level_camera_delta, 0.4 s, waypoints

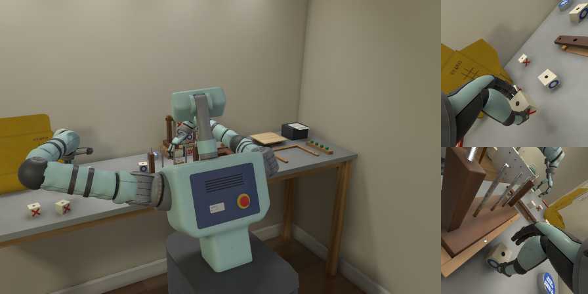R -190 662 1701, 0 100 -1, -78 0 -62, 52, tips 13 7 105, 18 71 106, 4 72 105. L -576 624 1374, 0 100 0, 47 0 -88, 34, tips 13 -16 104, 18 -62 105, 3 -63 105. Base. Camera 1526, 1 34 94, 100 -2 0

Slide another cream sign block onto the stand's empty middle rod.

R500500500500500500499t500500500i500500500m500500500 L631454528500499500486t501488498i500508499m500504499 B500500500
